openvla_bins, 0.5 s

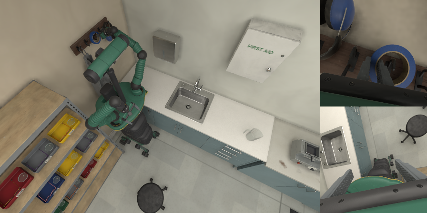R -196 73 1125, 30 39 87, -45 86 -23, 110. L -607 -706 1459, -77 -15 61, -44 83 -35, 18. Base. Camera 2669, -2 -48 -88

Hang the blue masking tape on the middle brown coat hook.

128 128 128 128 128 128 255 124 129 134 137 112 136 0 128 128 128
